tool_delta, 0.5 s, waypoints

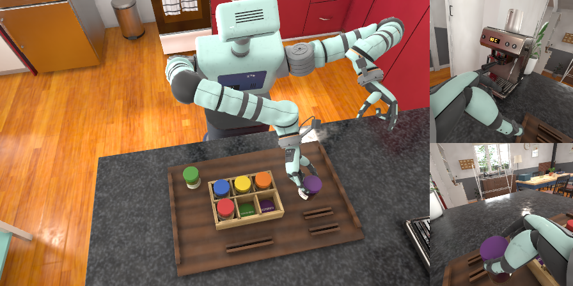R 232 707 328, 65 62 -45, -57 0 -82, 29, tips 12 9 105, 13 65 105, 5 37 54. L 411 613 463, -40 54 -74, -88 0 47, 48, tips 12 2 105, 13 -80 105, 5 -37 62. Base. Camera 856, -4 83 56, 100 5 0

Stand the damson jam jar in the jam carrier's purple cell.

R468569433480500515485t502518498i502483497m500500499 L500500500500500500501t500500500i500501500m500500500 B500500500
